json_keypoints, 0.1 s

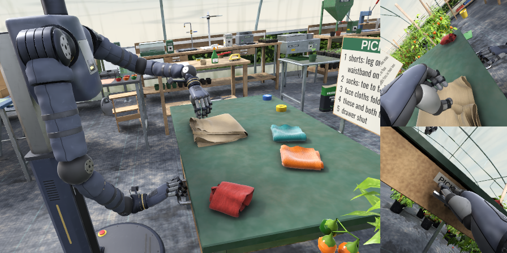R 381 -140 677, 84 1 -54, 54 1 84, 0, tips 65 96 80, 23 80 105, 5 84 111, -13 79 106, -31 90 107. L 512 94 930, 4 -21 -98, -17 96 -21, 27, tips 15 -26 124, 21 -67 125, 4 -68 125, -13 -68 122, -28 -70 109. Base. Camera 355 -960 1317, 10 92 -38, 99 -14 -9
{"right": {"points": [280.7, -140.7, 742.6, 376.0, -139.9, 669.0, 386.8, -139.7, 685.8], "thumb": [64.5, 95.6, 80.0], "index": [22.9, 80.2, 104.8], "middle": [4.8, 83.9, 111.0], "ring": [-13.0, 78.5, 106.2], "little": [-30.8, 89.9, 106.8]}, "left": {"points": [507.5, 118.4, 1047.3, 507.8, 115.9, 925.1, 515.7, 71.1, 934.9], "thumb": [15.4, -26.0, 124.4], "index": [20.8, -67.3, 125.2], "middle": [3.8, -67.8, 125.3], "ring": [-12.8, -67.8, 122.0], "little": [-27.9, -69.7, 108.9]}, "base": [0.0, 0.0, 0.000]}

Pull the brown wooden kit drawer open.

{"right": {"points": [279.9, -141.0, 737.7, 375.1, -140.2, 663.9, 386.0, -140.0, 680.6], "thumb": [64.6, 96.1, 79.9], "index": [22.6, 80.4, 104.6], "middle": [4.8, 83.6, 110.8], "ring": [-13.0, 78.6, 106.2], "little": [-31.8, 94.9, 105.8]}, "left": {"points": [507.3, 118.2, 1047.4, 507.6, 115.7, 925.2, 515.5, 71.0, 934.9], "thumb": [15.3, -26.1, 124.4], "index": [20.9, -68.1, 125.3], "middle": [3.7, -68.1, 125.6], "ring": [-12.8, -67.9, 121.9]}, "base": [0.0, 0.0, -0.001]}
